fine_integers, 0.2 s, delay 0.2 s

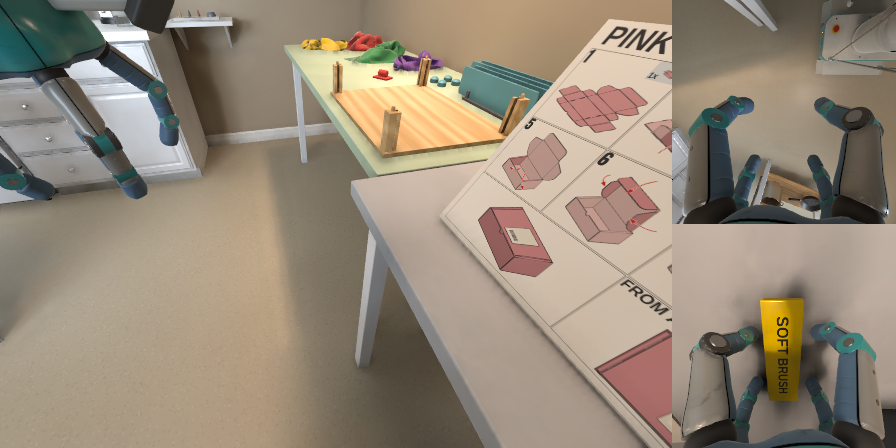R 353 -619 813, 0 1 -100, -59 -80 -1, 77, tips 0 -44 123, 46 0 123, 0 46 123, -45 0 123. L 381 183 985, 14 1 -99, -70 -70 -11, 87, tips 0 50 123, 50 0 123, 0 -50 123, -50 0 123. Base. Head -2 42. Camera 160 -3 1098, 75 -3 -66, -4 -100 0
35273,-61910,81282,-29742,9809,3,7662,0,-4364,12317,4579,0,12338,0,4638,12317,-4501,0,12328,38121,18342,98533,-28352,11852,-1915,8672,0,5040,12323,4990,0,12339,0,-4972,12342,-4998,0,12334,0,0,0,-402,7251

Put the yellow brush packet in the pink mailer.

35277,-61892,81254,-29727,9802,0,6261,0,-3606,12318,3809,0,12339,0,3894,12316,-3717,0,12329,38107,18337,98539,-28354,11854,-1910,8712,0,5018,12323,5015,0,12341,0,-5005,12342,-5001,0,12335,0,-1,2,-394,7250
